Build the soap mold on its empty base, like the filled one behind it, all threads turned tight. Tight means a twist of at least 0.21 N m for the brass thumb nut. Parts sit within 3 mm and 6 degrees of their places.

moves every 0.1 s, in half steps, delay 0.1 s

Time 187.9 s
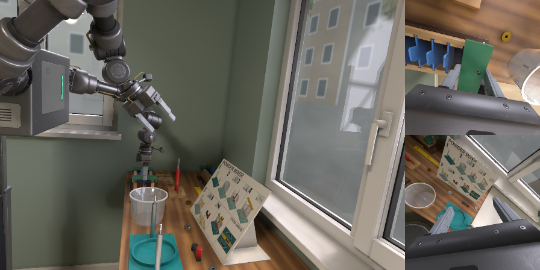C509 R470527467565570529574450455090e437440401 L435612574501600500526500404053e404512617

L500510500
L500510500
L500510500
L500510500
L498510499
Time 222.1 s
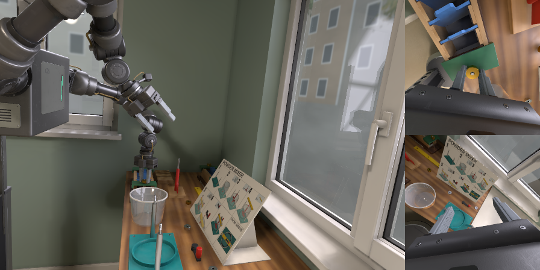C509 R470527467565570529574450455090e437440401 L436616571500600500586500449028e407516614

L500500500500610500500
L500500500500610500500
L498500499500610500500e508480497
L498500499498610499500
L498500499500610500500
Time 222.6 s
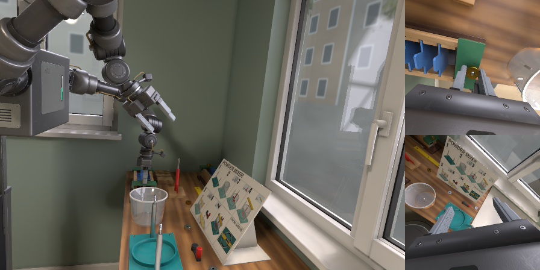C509 R470527467565570529574450455090e437440401 L436616571499600500505500400028e409511612

L498500499500610500500e513480490
L500500500500610500500
L500500500500608500500
L500498500500608500500e500498500
L500500500500610500500
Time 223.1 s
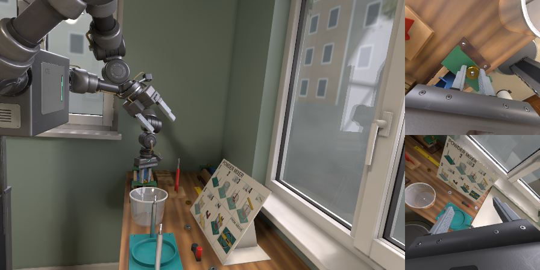C509 R470527467565570529574450455090e437440401 L436617571499600501420500440028e411508610

L500500500498610499500e497504503
L500500500500608500500
L500498500500608500500
L500498500500586500500
L500498500500546500500
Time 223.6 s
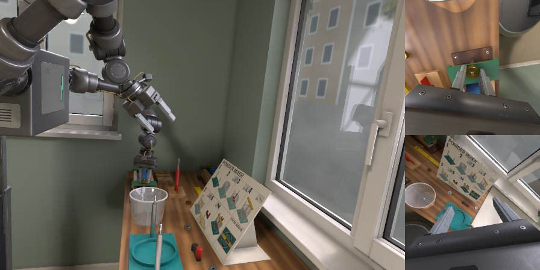C509 R470527467565570529574450455090e437440401 L436617571500600500404500528028e412507610

hold
hold
L500498500500500500511
hold
hold
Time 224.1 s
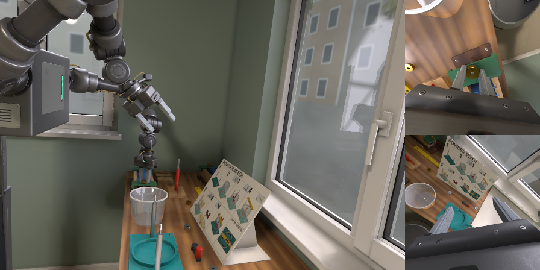C509 R470527467565570529574450455090e437440401 L436617571500600500406500534036e412506610

hold
L498500499500492500500
L499500502500456500500
L499500502500416500500
L500502500500394500500
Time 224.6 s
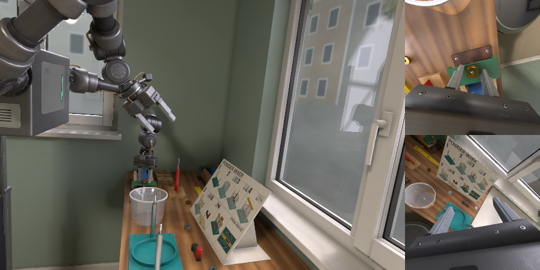C509 R470527467565570529574450455090e437440401 L436616571500600500400500504039e411508611

L500500500500392500500
L498500499500392500500
L500500500500392500500
L500500500500392500500
L500500500500390500500
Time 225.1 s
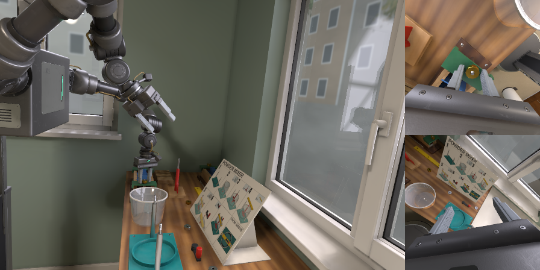C509 R470527467565570529574450455090e437440401 L436616571500600500441500420039e408513613

L498500499500390500500e495512502
L500500500500392500500
L501500498500392500500
L500500500500390500500
L500500500500392500500
